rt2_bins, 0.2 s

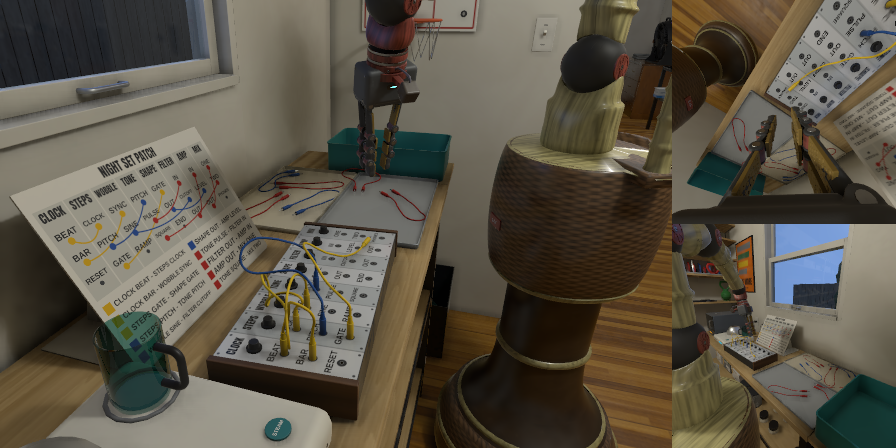R 550 218 1077, 1 -27 -96, 95 31 -8, 24. Base. Camera 687 1012 1318, -7 -90 -42, -100 8 0

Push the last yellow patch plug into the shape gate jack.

0 130 117 111 152 123 58 209 128 128 128
